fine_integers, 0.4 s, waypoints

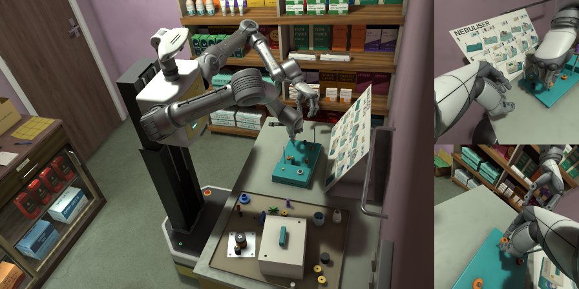R 505 160 65, 0 0 -100, -5 100 0, 4, tips 16 37 134, 17 65 135, 7 48 68, -11 46 61. L 529 300 108, -1 -38 -93, -94 31 -11, 32, tips 15 -27 134, 25 -74 136, 7 -75 135, -11 -43 71. Base. Camera 832 -1061 1168, -39 65 -65, 91 37 -18
50474,15963,6490,849,-31404,-43,352,1628,3670,13397,1683,6451,13540,711,4833,6780,-1067,4630,6051,52936,30018,10808,16568,-23482,4472,3187,1459,-2657,13442,2540,-7443,13573,685,-7484,13525,-1082,-4349,7104,0,0,0

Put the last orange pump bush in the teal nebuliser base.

50397,15790,5511,848,-31402,-40,0,1629,4971,12996,1888,5143,13118,703,4840,6782,-1065,4633,6044,52933,30034,10801,16568,-23480,4467,3149,1490,-2718,13387,2624,-7454,13540,687,-7513,13479,-1080,-4350,7095,0,-5,0
